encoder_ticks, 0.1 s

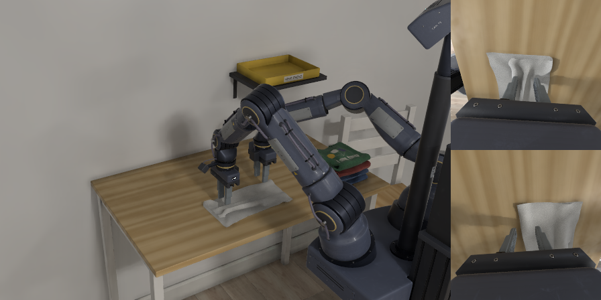R joints -26 71 15 56 -34 70 -42, 543 110 46, 0 0 -100, -100 -1 0, 39. L joints 12 34 2 97 -29 48 -81, 481 303 49, 1 0 -100, 100 1 1, 33. Torso joints 436. Base. Camera -737 1049 985, 75 -46 -47, -51 -86 2
1756,2854,2224,2681,1662,2842,1572,39,2186,2431,2072,3152,1722,2600,1125,33,436,0,0,2048

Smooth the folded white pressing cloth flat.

1756,2855,2224,2682,1662,2842,1573,39,2190,2414,2070,3195,1717,2577,1127,33,436,0,0,2048
